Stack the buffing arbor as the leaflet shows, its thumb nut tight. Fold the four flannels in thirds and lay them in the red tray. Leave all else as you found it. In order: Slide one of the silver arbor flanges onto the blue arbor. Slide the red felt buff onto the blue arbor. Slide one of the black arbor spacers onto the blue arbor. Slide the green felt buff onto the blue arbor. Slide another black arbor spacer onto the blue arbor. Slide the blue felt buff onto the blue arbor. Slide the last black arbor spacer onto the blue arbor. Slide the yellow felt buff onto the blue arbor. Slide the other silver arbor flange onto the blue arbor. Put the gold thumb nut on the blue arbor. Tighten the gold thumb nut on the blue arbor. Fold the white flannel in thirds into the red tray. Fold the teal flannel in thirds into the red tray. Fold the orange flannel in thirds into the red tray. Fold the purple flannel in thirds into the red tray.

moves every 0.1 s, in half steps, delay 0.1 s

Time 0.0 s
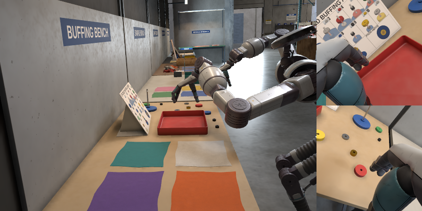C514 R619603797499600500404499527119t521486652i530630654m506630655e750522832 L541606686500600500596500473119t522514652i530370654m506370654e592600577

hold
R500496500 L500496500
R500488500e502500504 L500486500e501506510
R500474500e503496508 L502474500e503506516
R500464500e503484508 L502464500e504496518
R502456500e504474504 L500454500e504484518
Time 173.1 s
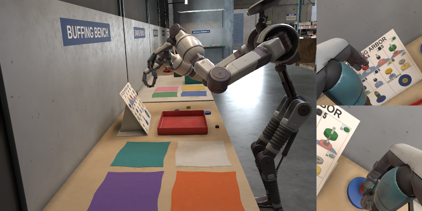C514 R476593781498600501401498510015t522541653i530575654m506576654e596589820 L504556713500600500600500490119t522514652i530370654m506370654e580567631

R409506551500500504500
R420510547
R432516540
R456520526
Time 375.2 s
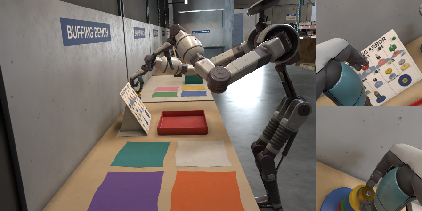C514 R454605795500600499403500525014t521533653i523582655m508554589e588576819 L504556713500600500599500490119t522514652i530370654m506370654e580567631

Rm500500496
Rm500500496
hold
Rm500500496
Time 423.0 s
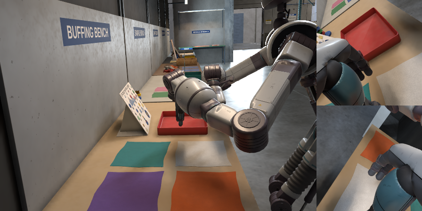C514 R571611585500600500490500401085t522507653i530612654m506613654e602586715 L524611591500600500491500400059t521482654i530402654m506402654e574586473

R502538504t500510500i500490500m500489500 L502540504
R502540504t500503500i500489500m500489500 L500540502
R502540502t500503500i500495500m499495500 L500538502
R502538502t500502500i500496500m499496500 L500538502
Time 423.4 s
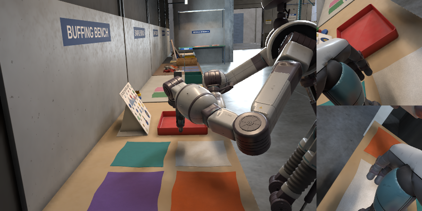C514 R571618586500600500490500401065t522515653i530601655m506600654e605589716 L524618591500600500490500400059t521482654i530402654m506402654e575588473

R502538504t500499500i500499500m500499500 L500538504
R502538504t500505500i500495500m500497500 L500538504
R502538504t500501500i500499500m500499500 L500538504
R504540504t500504500i500498500m500499500 L500540502500502500500
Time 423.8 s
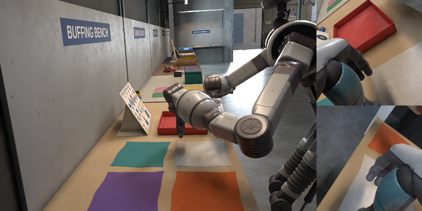C514 R571627586500600500490500401059t522518653i530597655m506598654e609594717 L524627592500600500490500400059t521482654i530402654m506402654e577592474

R502540504t500499500i500501500m500501500 L500538502
R502538504i500501500 L500538504
R502538502 L500538504
R504536502 L502536502
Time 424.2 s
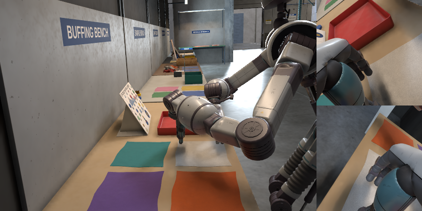C514 R572635587500600500489500401060t522518653i530598655m506598654e613597717 L524635593500600500489500401059t521482654i530402654m506402654e579595475

R502530502 L502530500
R500522502 L500522500
R500516502 L500516502
L500508502
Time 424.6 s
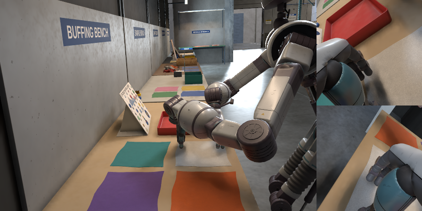C514 R572640588500600500489500401060t522517653i530598655m506598654e615599717 L524640593500600500489500401059t521482654i530402654m506402654e580596476

hold
hold
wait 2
R500502500 L500502500
R500506500 L500504500
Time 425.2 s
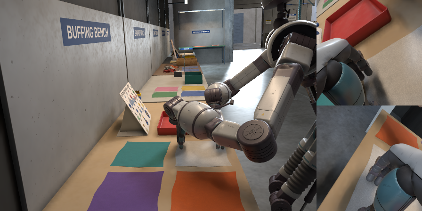C514 R572641588500600500489500401060t522517653i530598655m506598654e615599717 L524641593500600500489500401059t521482654i530402654m506402654e580596476

R500508500 L500506500
R500506500 L500506500
R500506500 L500506500
R500506500 L500506500
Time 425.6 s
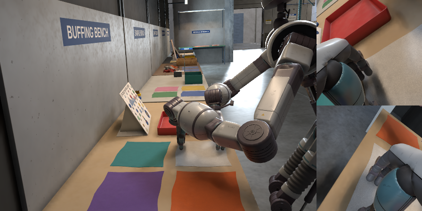C514 R572642588500600500489500401060t522517653i530598655m506598654e616599717 L524642593500600500489500401059t521482654i530402654m506402654e581597476

R500506500 L500506500
R500506500 L500506500
R500506500 L500506500
R500506500 L500506500
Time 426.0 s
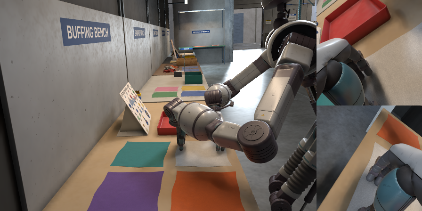C514 R572643588500600500489500401060t522517653i530598655m506598654e616600717 L524643593500600500489500401059t521482654i530402654m506402654e581597476

R500506500 L500506500
R502508500 L500506500
Ri500501500 L498506500
R500508502502500498500 L498506500
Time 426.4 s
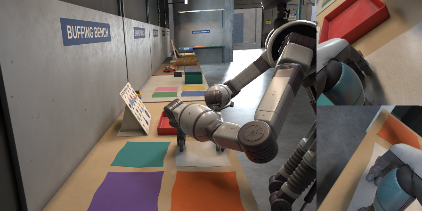C514 R572643587500600499489499401060t521517653i529597654m506598654e617600717 L524644593500600500489500401059t521482654i530402654m506402654e581597476

Rt500501500
Ri501501500 Lm499499500
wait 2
R500506500i500501501 L500504500m500499501
hold
Lt500501499
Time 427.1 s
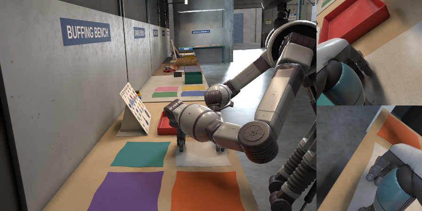C514 R572643588500600499489499401060t521518653i530597655m506598654e616600717 L524644593500600500489500401059t521482653i530402654m506403654e581598476

L498506500
Ri501500500 Lt500499500m500499500
Rt500507500i500495500m500498500 Lt501492500i500504500m500502500
Rt501514499i500491499m500495500 Lt501485499i500509499m500504499
Rt501518497i500488498m500494499 Lt501480497i500512498m500506499
R500506502t502522495i500484497m500491498 Lt502476495i500516497m500509498
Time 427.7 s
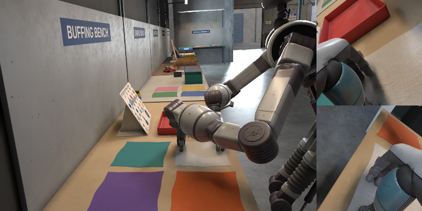C514 R572643587500600499489499401046t521527653i530592654m506595654e617600717 L524645593500600500489500401046t522473652i530408654m506406653e581598476

Rt501512498i500490499m500493499 Lt501486498i500510499m500508500
Rt500504500m500495500 Lt500495499i500506500m500506500
R500504500t499496502i500500501m500497501 L500502498t499503502m500504501
R500506500t499495502 L500504498t499505502i500500501
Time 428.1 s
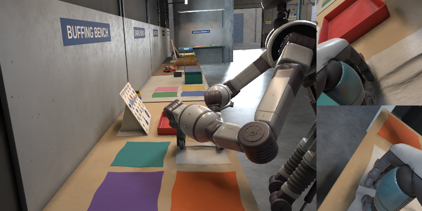C514 R572644588500600500489500401022t522541650i530580653m506587653e616600717 L524645593500600500489500401019t523456650i530420653m506415653e581598476

Ri500501501m500498501 Lt499505502i500499501m500501501
Rt500497501 L500506500t499504501m500501501
Rt500497501 Lt499504501
Rt500497501i500502501 Li500498501m500500501
Rt500494501i500505501m500502500 Lt500507501i500495501m500497501
Rt500492501i500507501m500503500 Lt500510501i500493501m500495501
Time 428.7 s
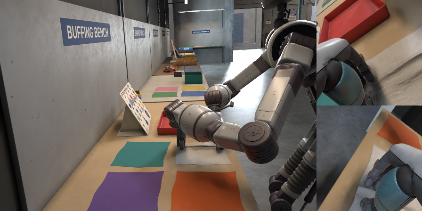C514 R572644587500600500489500401025t522537652i530580653m506584654e616600717 L524645593500600500489500401022t522461652i530420653m506418653e581598476

Rt500492501i500508501m500504500 L498506498t500510501i500492501m500494501
Rt500492501i500508501 Lt500509501i500493501m500494501
Ri501507501 Lt499507501i500493501
R500506502t500494500i501507501 Lt499506501m500496501
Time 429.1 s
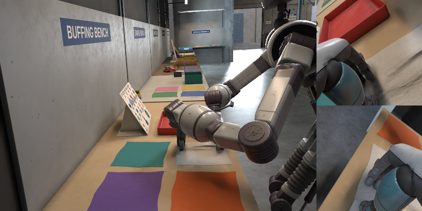C514 R572644587500600500489500401036t521530653i529585654m506588654e616600717 L524645593500600500489500401035t522470652i530415654m506414654e581598476

L500506500t499505501i500495501m500496501
Rt500501501i500500501m500497501 Lt500501501i500498501m500498501
Rt501509499i500497500m500499500 L498506500t500491499i500504500m500502500
Rt502521496i499490498m500495498 L498506500t501480496i500511498m500506499
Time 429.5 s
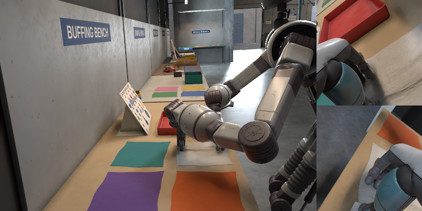C514 R572643588500600500489500401040t521527653i530587654m506587655e616600717 L524644593500600500489500401041t521473653i530412655m506411654e581598476

Rt503529492i499483496m500492497 Lt502473493i500517496m500509498
Rt502524493i500484496m500491498 Lt502476492i500517495m500510497
Rt501513496 Lt501487496m500507499
R500502500t500502500i500497499m500497500 L500502500t500499501i500502500
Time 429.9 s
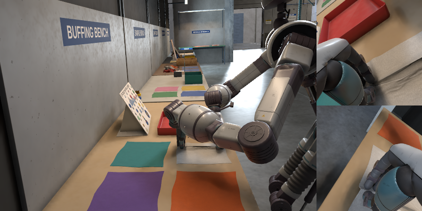C514 R572644588500600500489500401003t524553647i529573651m506580652e617600717 L524645593500600500489500401003t523448647i530427651m506420652e581598476

R500504500t499496502i500499501m500499501 L500502500t499507504i500497502m500500501
R500506500t499493503i500501501m500501501 L500504500t499508504i500497503m500500502
Rt499492504i500502502m500501502 L500506500t499508503i500497502
Rt499493503i500503502 Lt499506502
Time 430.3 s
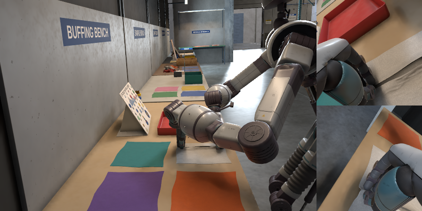C514 R572644588500600500489500401005t523549649i530572652m506577652e617600717 L524645593500600500489500401004t522451650i530428652m506424653e581598476

R500508500t499495502i500504502 Lt499505502
Rt500496501 Lt500505502i500496502
R500508500t500494501i500506501m500503501 Lt500507502i500495502m500497501
Rt500491502i500508502m500504501 Lt499510502i500493501m500495501
R500506500t499491502 L500506498t499511502i500493501
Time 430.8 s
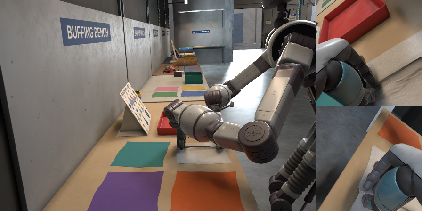C514 R572644588500600500489500401012t522543652i529574653m506577653e616600717 L524645593500600500489500401010t522455652i530426653m506423653e581598476

Rt499491502i500507502m500504501 Lt500511502i500493501m500496501
Rt500492501i501507502m500503501 Lt500510501i500495501
Rt500499501i500503501m500501501 Lt500502501i500501501m500501501
R498506500t501505499i500499500m500499500 L498506500t500495500i500502500m500501500
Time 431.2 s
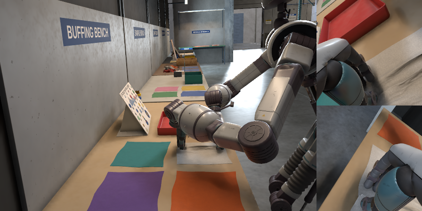C514 R572643588500600500489500401022t521537653i530578654m506581654e616600717 L524644593500600500489500401023t521463653i530419654m506420654e581598476

Rt501511498i500496499m500497499 Lt501487497i500506498m500503499
Rt501516496i500492498m500495498 Lt502479494i500511496m500506497
Rt502519494i500488497m500493498 Lt503478492i500514495m500507497
Rt502519493i500488496m500493498 L500504500t502482493i500511496m500506498
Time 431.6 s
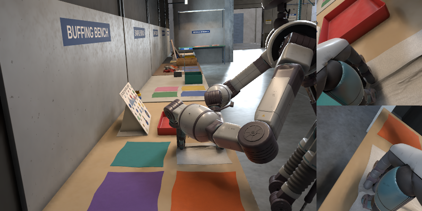C514 R572644587500600500489500401009t522547651i530574653m506578653e616600717 L524645593500600500489500401006t522451650i530426652m506423653e581598476

R500504502t502513495 Lt501489496i500508498
R500506502t501509497i500493498 L500504500t501491497i499507498
Rt501505499i499495499m500499501 Lt501493498i499506499m500500501
Rt500501500i499497499m500501501 L500506500t500497499i500504499
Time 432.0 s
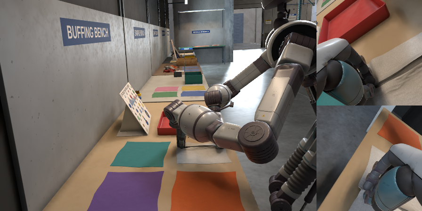C514 R572644588500600500489500401000t522553650i530571653m506573652e616600717 L524645593500600500489500401000t523445649i530429652m506429651e581598476

R500508500t500499501i500498500m500501501 Lt500501501i500502500m500499502
Rt500497501i500499500 Lt500503502i500500501m500498502
Rt500501500i500498500m500499500 Lt500499500i500502500m500500501
R500506502t501503499i500497499 Lt500498500i500502500
Rt502511497i500493498m500497499 Lt501491497i500507498m500503499
Rt503520492i500486495m500493498 Lt502486494i500510496m500505498
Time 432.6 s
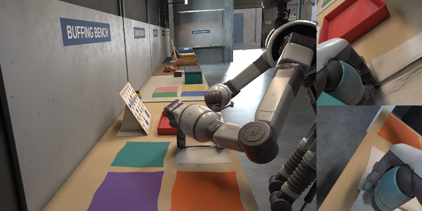C514 R572644588500600500489500401000t522552651i530571653m506573653e616600717 L524645593500600500490500401000t522446650i530430653m506429653e581598476

Rt503522490i499484494m501493497 Lt503480491i500514494m500507497
Rt503523490i499483493m501493497 Lt503479491i499515494
Ri499482493 L500506498i499515494
Rt504522490 Li499515494m500503499
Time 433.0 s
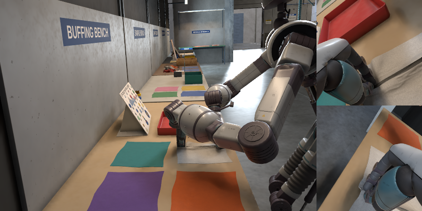C514 R572644588500600500489500401000t521554650i529571653m506569652e616600717 L524645593500600500490500401000t521440648i530431652m506434651e581598476

Rt504522490m500494498 Lt504483492i499516494
R498506500i500481492 L498506500m500503499
Rt504523490
Lt505482492i500517493m501503499
hold
Ri500480492m500494497 Lm501504499
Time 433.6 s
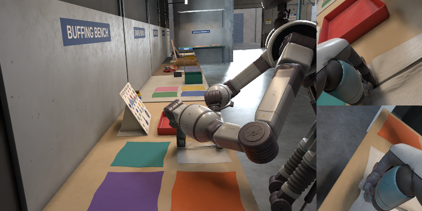C514 R572644588500600500489500401000t521555650i529571654m506568652e616600717 L524645593500600500489500401000t521440649i531431653m506434651e581598476

Rt504523489
Lt504482491
Li498518493
Rt505520491 Lm500504498
Lt504481491
R500502500 L500504498
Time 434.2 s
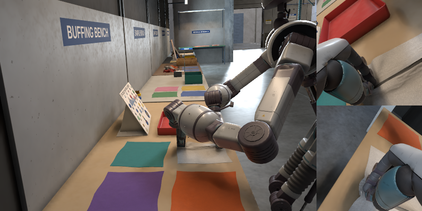C514 R572644588500600500489500401000t520558649i529568653m506566651e616600717 L524645593500600500490500401000t521440649i531431654m506435652e581598476

R500496500m501495498 L500498498m500505498
R500486500 L500490498
R498476498i500482492 L498478498
R498468498m500495498 L500466498i498519492
R500462496 L500462496
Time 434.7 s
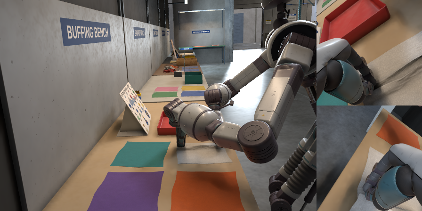C514 R572640587500600500489500401000t521559649i530568653m507566652e615599717 L524642593500600500490500401000t521440649i531431654m506436652e580596475

R501460494t501490504i499502501m499504503 L501462494
R499474494t501494504i499499501m500501503 L499476494t501510505i501500501m500497503
Ri499498501m500499502 Lt501508504i501503500m500500502
Rt501501501i500495500m500496500 L500500500i501504500
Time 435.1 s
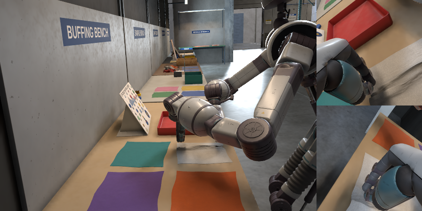C514 R572634587500600500489500401000t521553653i530569655m506568654e612597716 L524635592500600500489500401000t521443651i530430655m506435653e580594474

Rt501507498i499495498m500498499 Lt501501500i500503499m500501500
R500500500t501509496i499493497m500498498 L500500498t501496498i500504498
R500500496t501500499i500501499m500505500 L501502494t501504500i500496500m500493501
R501502490t501486500i500511500m500509500 L499504490t500519502i500486501m500483502
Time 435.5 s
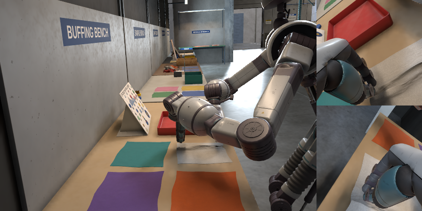C514 R572634587500600500489500401000t521554652i530567654m506565653e612597716 L524635591500600500489500401000t521447652i530432654m506435654e580594474

R499504484t501482501i500512500m500515501 L499504486t501520501i500480501m500479500
R500504480t500482501i500513501m500514501 L498504480t500521500i500484500m500483499
R498504478 L498504476m500491499
R498506474i500504500 L496506474
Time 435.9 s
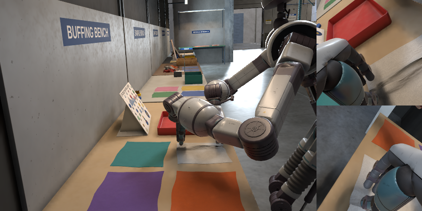C514 R572634583500600500490500401025t521535653i530581655m506581654e610598713 L524636588500600500489500401036t522469653i530413655m506413654e581592471

R498508474 L496508472t500502500
R498508474 L496508474
R498510474 L498510474
R500512476 L498512474
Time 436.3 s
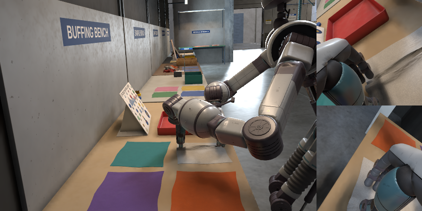C514 R571636578501600500490500401030t521533653i530583655m506583655e608600708 L523637583500600500489500401042t521473653i530411655m506411654e583590468

R500516478 L498514476
R500516480 L498514478
R499518484 L498516482
R499516488 L499516486
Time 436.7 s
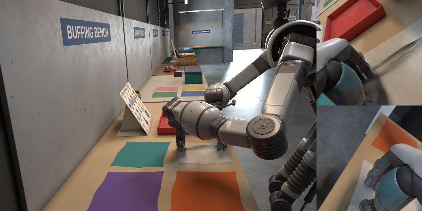C514 R571639574501600500490500401030t521533653i530583655m506583655e607602705 L522640578500600500489500401042t521473653i530411655m506411654e585589465

R499512492 L499514492
R498508496 L499510494
R500504498
hold
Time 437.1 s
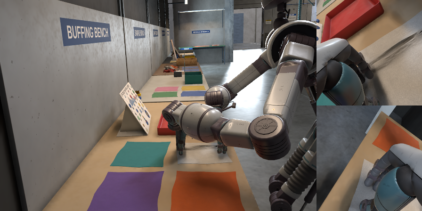C514 R571641572501600500489500401030t521533653i530583655m506583655e607603703 L522642576500600500489500401042t521473653i530411655m506411654e586589464

hold
hold
R500504500498500502500 L504504498504500500500
R500510500496500502500 L506510499508500499500
R500512500 L506512499508500499500
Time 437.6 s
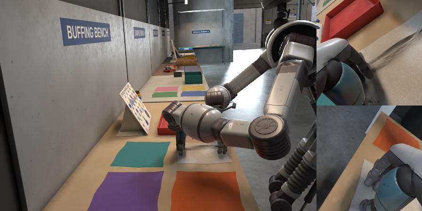C514 R571642572500600499489499401030t521533653i530583655m506583655e609604703 L523643576500600502489502401042t521473653i530411655m506411654e588589463

R500510500 L502508500
L500506500
R500506500 L500506500
R500508500
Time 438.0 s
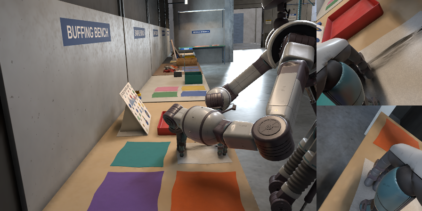C514 R571643572500600498489498401030t521533653i530583655m506583655e609604704 L523644576500600504489504401042t521473653i530411655m506411654e589589463

hold
R500506502
Lt500500501
hold
R498504500t501499500
L500506500t500501500
hold
R500504500
hold
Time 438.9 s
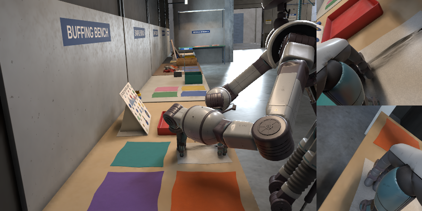C514 R571643572500600499490499401030t521533653i530583655m506583655e609604703 L523644576500600504489504401041t521473653i530411655m506411654e589589463

hold
L500506500498500500500
R500506500504500498500 L500506502492500501500
R500506500506500499500 L500504502492500501500
L500504502t501502500
Lt500501500
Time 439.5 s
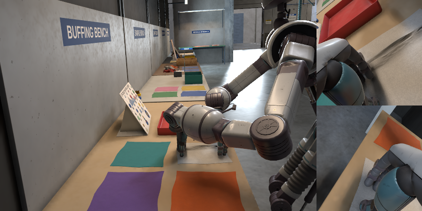C514 R571643572500600501490501401030t522533653i530583654m506583654e608604703 L523644576500600500489500401041t521473653i530412655m506411654e587589464

L500506500i499499500
R500508500 L500506500498500500500t500499500
hold
Li500498500
R500506502 L498506498i500498501
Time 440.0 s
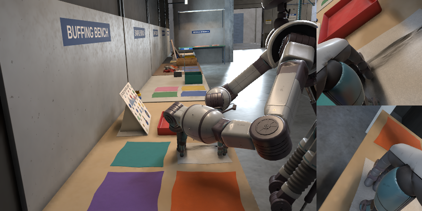C514 R571643571500600501489501401030t522532653i530583654m506583654e608604702 L523644576500600499489499401042t521473653i529412654m506411654e587589464

Li500497501
hold
hold
L498506500500500500500
R500508502498500500500m500501500 L498508500502500500500
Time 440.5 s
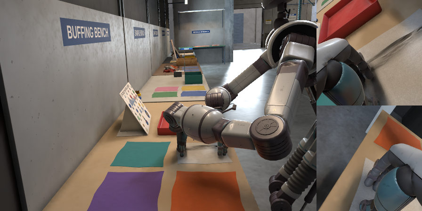C514 R571643571500600501489501401030t522532653i530583654m506583654e608604703 L523644576500600500489500401042t521473653i530411655m506411654e587589464

Ri500501501 L500508498504500500500
L500506498
R500506500500500500500
hold
